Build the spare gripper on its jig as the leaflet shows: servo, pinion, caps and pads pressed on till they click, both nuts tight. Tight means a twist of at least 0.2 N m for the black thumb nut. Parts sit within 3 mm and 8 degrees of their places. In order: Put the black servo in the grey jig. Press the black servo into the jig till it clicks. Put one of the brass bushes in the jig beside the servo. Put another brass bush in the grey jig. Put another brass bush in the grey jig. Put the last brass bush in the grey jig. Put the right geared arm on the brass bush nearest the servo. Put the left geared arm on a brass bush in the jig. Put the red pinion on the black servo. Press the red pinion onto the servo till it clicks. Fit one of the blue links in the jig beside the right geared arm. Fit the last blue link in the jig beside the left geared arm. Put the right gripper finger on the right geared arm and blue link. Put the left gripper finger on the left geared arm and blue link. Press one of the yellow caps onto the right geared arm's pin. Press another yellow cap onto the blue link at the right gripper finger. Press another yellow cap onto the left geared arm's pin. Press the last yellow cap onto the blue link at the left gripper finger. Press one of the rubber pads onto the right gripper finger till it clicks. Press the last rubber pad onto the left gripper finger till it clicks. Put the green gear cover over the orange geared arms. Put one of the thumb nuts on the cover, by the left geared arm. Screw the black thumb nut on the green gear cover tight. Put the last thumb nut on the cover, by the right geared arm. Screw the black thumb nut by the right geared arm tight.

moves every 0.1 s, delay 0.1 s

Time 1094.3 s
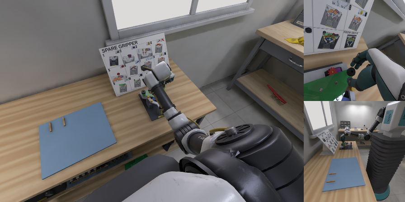C553 R515647393500600499527501596030t515524624i524569625m506570625r490539564l479539559e534620297 E469553

R499498499500443501500r500501501
R499498499500446501500r500501501
R500499499500449502500
R500500500500453502500t500504500i500496500m500495500
R500500500500458502500
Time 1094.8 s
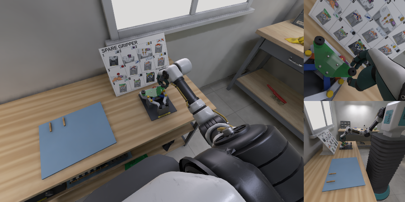C553 R514648393501600500435501576030t515524624i524569625m506570625r490540566l479539559e556612301 E469553

R499499500499469501500i500496500m500495500
R499498500499484501500t500503500i500496500m501500500
Ri500496500
R500498498t500498500i500495500m500501500
Rt500502499i500499499m500497499
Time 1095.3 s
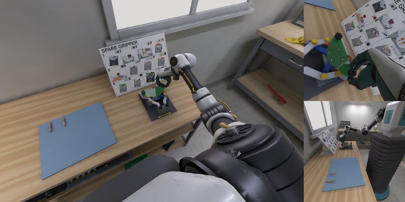C553 R514648393500600500409500541022t515528624i524564625m507566625r490540566l479539559e556606309 E469553

Rt500507499i499497499m500495499r500500498l500500499
Rt500508499r500500497l501500497
R500498499500504500500t500508498i499496499m499495498
R500498499500512500500t500509498i499495499m499495498r500500497l501501497
R500498499501518500500t501511497i499494498m499494497r500500497
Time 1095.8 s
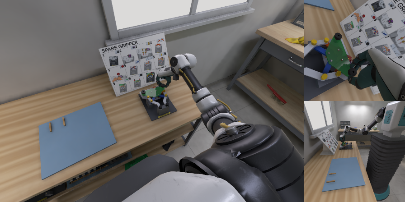C553 R514648393500600499412500547019t515530624i524563625m506565625r490540563l479539556e557607308 E469553

R500498499501520500500l500500498
R500498500500520500500t502512496i499494498m500492497r500500497l500500498
R500498500500520500500t503513496i499493498l500500498
R500498500500517499500t504514496m500492497r500501497l500501498
R500498499500512499500t504515495i498492497m500492497l500501498
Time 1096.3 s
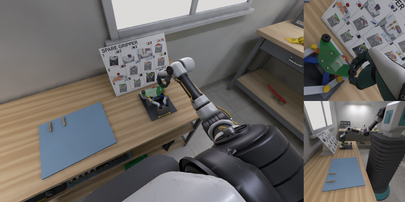C553 R514648393499600500431500572018t513530623i524562625m506564625r490540559l479540553e558611303 E469553

R500498500500508500500i498493498
R500498500501507500500t505515496r499501499l500501499
R500498499501507500500
R500498499500507499500
R500498500500509499500t506515496r500501499
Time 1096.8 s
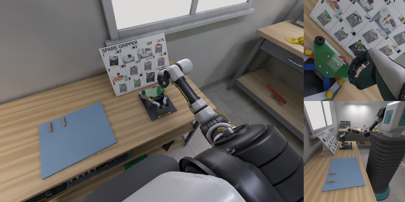C553 R514648393499600500442500582018t513531624i524562625m507564625r490542557l478542551e556613300 E469553

R500498500500514500500
R499498499500497500500
hold
R500498499t507516495r500501499
hold
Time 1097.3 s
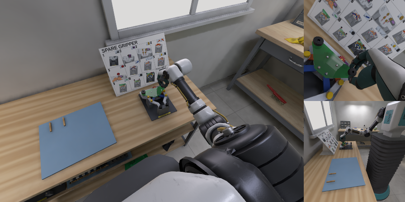C553 R514648393500600500443500582018t515530624i524562625m507563625r490543556l478542551e555613300 E469553

hold
R499498499500506500500t505519494i498490497m499491497
R499498499500512500500t506524491i498488496m499488495
R499498499501515500500t506525490
R499498499501515499500t507527489i497486495m499486494
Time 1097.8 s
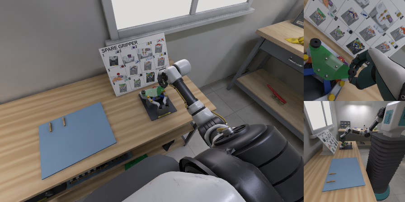C553 R514648393500600500451500587017t514531624i524562625m506563625r490543556l478542551e554614299 E469553

R499498500500516499500t508527490
R499498500500516500500
R500497500500515500500
R500497500500514500500
R500498500500512499500
